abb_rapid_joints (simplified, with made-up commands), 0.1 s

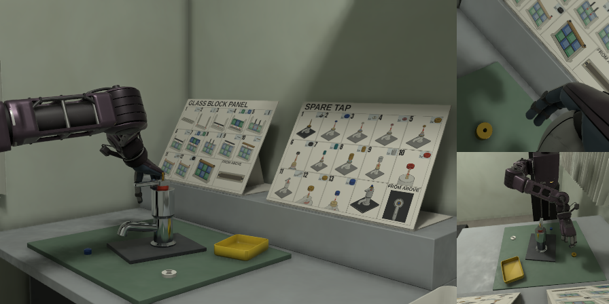R joints 98 11 -110 80 64 -56 73, 602 48 915, 1 0 -100, 99 16 1, 44, tips 12 11 105, 20 67 105, 6 68 105, -8 34 55, -18 32 50. Torso joints 622. Camera -186 -1143 1202, 67 74 -11, 74 -67 1
MoveAbsJ [97.6,11.4,-110.1,80.0,63.7,-56.5,72.6], v10, fine, tool0;
g_MoveTo 43.7;
Set_thumb [12.4,11.1,104.5];
Set_index [20.0,67.0,104.9];
Set_middle [5.5,67.7,105.4];
Set_ring [-8.2,34.0,55.3];
Set_little [-18.0,32.4,50.2];
Set_torso [621.7];

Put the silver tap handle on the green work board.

MoveAbsJ [103.0,20.3,-109.3,88.5,69.1,-54.2,62.9], v400, fine, tool0;
g_MoveTo 43.8;
Set_thumb [12.5,10.8,104.5];
Set_index [20.0,67.2,104.9];
Set_middle [5.9,67.8,105.3];
Set_ring [-8.2,34.0,54.8];
Set_little [-17.9,32.4,50.2];
